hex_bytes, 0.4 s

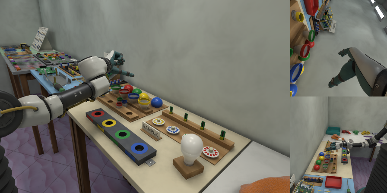R -76 193 778, 79 30 54, -46 -29 84, 96, tips 15 -12 123, 23 106 124, 6 106 125, -10 40 66, -21 39 60. Base. Camera 372, 2 39 92, 100 -4 0

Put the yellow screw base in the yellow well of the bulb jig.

D2E89B947A2EFFF6EC000800800800800800800800800800800800800800800800800800800
